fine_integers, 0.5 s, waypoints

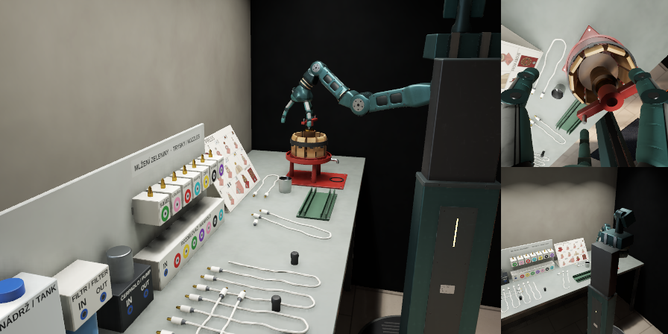R 409 528 289, 0 0 -100, -7 -100 0, 148, tips 0 -85 153, 72 41 153, -72 42 152. Base. Camera -1501 478 637, 95 14 -29, 15 -99 -1
40913,52814,28903,-31353,1072,0,14780,0,-8450,15253,7178,4144,15287,-7245,4183,15236,0,0,0

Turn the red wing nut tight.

33793,50011,28712,-31399,1090,17,14780,0,-8431,15260,7423,4312,15202,-7288,4175,15224,6,0,3
